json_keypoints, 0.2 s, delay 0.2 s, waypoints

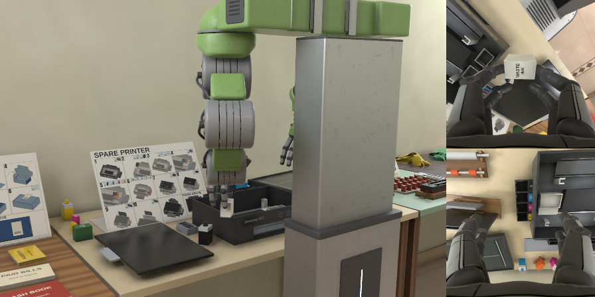R 466 -408 213, 0 0 -100, 0 100 0, 126, tips 18 -74 147, 18 74 147, -18 74 147, -18 -74 147. L 329 45 159, 0 1 -100, -71 71 0, 46, tips 19 30 147, 18 -32 147, -18 -24 146, -18 23 146. Base. Camera -845 832 567, 82 -55 -17, -56 -83 0
{"right": {"points": [465.9, -408.1, 333.2, 465.6, -481.2, 213.2, 465.6, -335.1, 213.1], "thumb": [18.4, -73.8, 146.7], "index": [18.4, 73.7, 146.7], "middle": [-18.4, 73.7, 146.7], "ring": [-18.4, -73.7, 146.7]}, "left": {"points": [329.1, 44.0, 279.1, 305.9, 67.8, 159.2, 352.6, 21.3, 159.0], "thumb": [18.6, 29.7, 147.3], "index": [18.4, -32.2, 147.2], "middle": [-18.4, -23.5, 146.0], "ring": [-18.4, 23.1, 146.0]}, "base": [0.0, 0.0, 0.000]}

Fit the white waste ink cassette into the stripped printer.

{"right": {"points": [465.0, -408.1, 333.5, 465.2, -481.0, 213.4, 465.3, -334.9, 213.6]}, "left": {"points": [341.3, 30.3, 279.6, 330.0, 53.4, 159.8, 352.6, 8.8, 159.5], "thumb": [18.6, 20.1, 144.7], "index": [18.4, -17.7, 143.2], "middle": [-18.4, -18.1, 143.8], "ring": [-18.4, 17.5, 143.9]}, "base": [-0.6, 0.6, 0.000]}
